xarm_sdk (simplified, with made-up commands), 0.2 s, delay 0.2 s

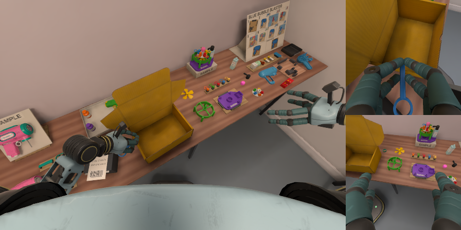R 385 -384 308, 59 49 -64, 64 -77 0, 112, tips 19 -66 131, 19 66 131, -19 66 131, -19 -66 131. L 322 169 149, 43 -39 -82, -67 -74 0, 0, tips 19 7 130, 19 -6 130, -19 -13 132, -19 10 131. Base. Head 0 60. Camera 117 -1 711, 50 0 -87, 0 -100 0
right.set_servo_cartesian([384.9, -384.0, 307.6, 179.6, -50.2, 40.2])
right.set_gripper_position(850)
right.move_thumb(18.6, -65.9, 131.2)
right.move_index(18.6, 65.7, 131.2)
right.move_middle(-18.6, 65.7, 131.2)
right.move_ring(-18.6, -65.7, 131.2)
left.set_servo_cartesian([322.3, 169.0, 149.5, -179.8, -35.3, -42.3])
left.set_gripper_position(0)
left.move_thumb(18.6, 7.3, 130.1)
left.move_index(18.6, -6.1, 130.0)
left.move_middle(-18.6, -13.2, 131.6)
left.move_ring(-18.6, 10.2, 131.4)
base.move(0.0, 0.0, 0.0)
head.move(0.1, 59.9)

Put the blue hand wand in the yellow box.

right.set_servo_cartesian([385.4, -384.2, 307.3, 179.6, -50.2, 40.3])
left.set_servo_cartesian([368.8, 77.7, 122.6, -180.4, -35.6, -51.8])
left.move_thumb(18.6, 6.1, 130.1)
left.move_index(18.6, -3.8, 129.3)
left.move_middle(-18.6, -5.7, 128.8)
left.move_ring(-18.6, 3.4, 128.9)
